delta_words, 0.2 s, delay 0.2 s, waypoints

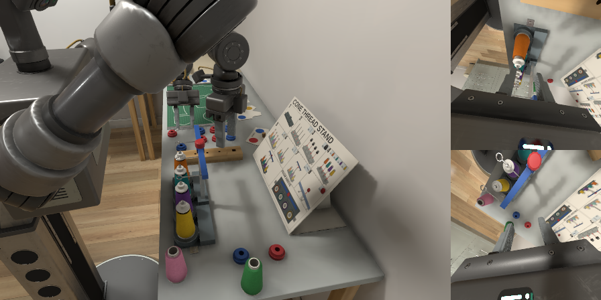R 4 345 554, 0 100 0, 44 0 90, 51. L -139 462 812, 5 84 -55, 99 0 10, 38. Base. Camera 675, 0 57 82, 100 -1 0

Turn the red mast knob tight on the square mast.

R right 1 L left 14 down 30 near 32 tipnear 14 cw 2 tipright 1 B500500500
